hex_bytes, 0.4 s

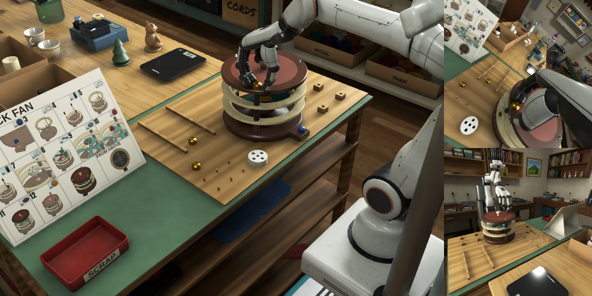R 82 668 1131, 0 100 1, -75 -1 67, 34, tips 21 40 177, 34 96 178, 9 94 178, -14 58 89, -30 55 81. Base. Camera 883, -2 62 78, 100 3 0

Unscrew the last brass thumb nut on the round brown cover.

80A8047F180A800BBDC0E8008008007FD7E87FF8008008008017FE8257FA7FF80E800800800
